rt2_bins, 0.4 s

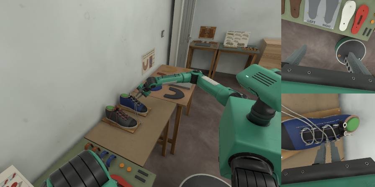R 766 -326 124, 60 -3 -80, 79 -6 60, 13. L 455 533 368, 0 0 -100, 0 -100 0, 110. Base. Camera 314 599 817, 35 -76 -54, -91 -41 -2

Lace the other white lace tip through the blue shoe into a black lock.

0 128 125 128 129 128 128 224 128 128 128 128 128 128 0 128 128 128
